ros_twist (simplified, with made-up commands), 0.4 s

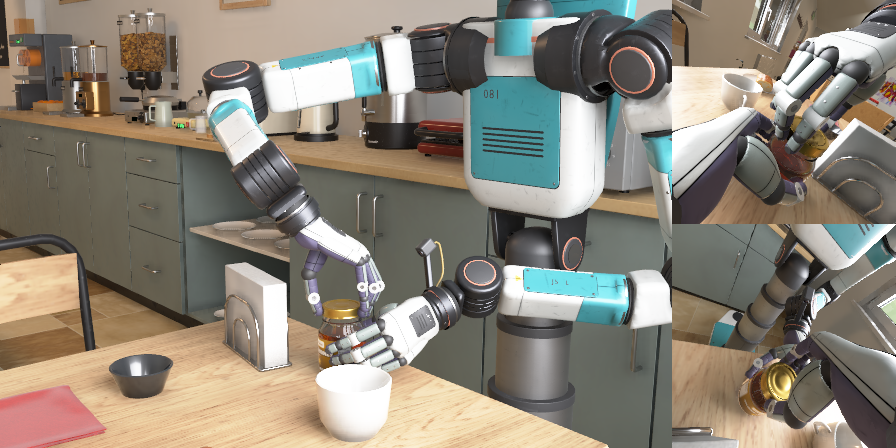R 346 -79 100, 0 0 -100, -84 54 0, 51, tips 15 15 122, 22 81 123, 3 81 123, -12 73 120, -28 75 108. L 348 -75 45, 53 -73 -42, -81 -59 0, 62, tips 15 -8 123, 21 -84 123, 4 -85 123, -12 -83 119, -28 -79 106. Camera 1060 774 437, -62 -76 -19, -77 64 0

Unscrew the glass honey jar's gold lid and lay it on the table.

right_twist: {linear: {x: 0.003, y: -0.001, z: 0.001}, angular: {x: 0.01, y: 0.01, z: 1.66}}
right_gripper: {position: 0.036}
right_thumb: {thumb_x: 0.000, thumb_y: 0.000, thumb_z: 0.000}
right_index: {index_x: 0.000, index_y: 0.000, index_z: 0.000}
right_middle: {middle_x: 0.000, middle_y: 0.000, middle_z: 0.000}
right_ring: {ring_x: 0.000, ring_y: 0.000, ring_z: 0.000}
right_little: {little_x: 0.000, little_y: 0.000, little_z: 0.000}
left_twist: {linear: {x: 0.000, y: 0.000, z: 0.000}, angular: {x: 0.00, y: 0.00, z: 0.00}}
left_gripper: {position: 0.046}
left_thumb: {thumb_x: 0.000, thumb_y: 0.000, thumb_z: 0.000}
left_index: {index_x: 0.000, index_y: 0.000, index_z: 0.000}
left_middle: {middle_x: 0.000, middle_y: 0.000, middle_z: 0.000}
left_ring: {ring_x: 0.000, ring_y: 0.000, ring_z: 0.000}
left_little: {little_x: 0.000, little_y: 0.000, little_z: 0.000}
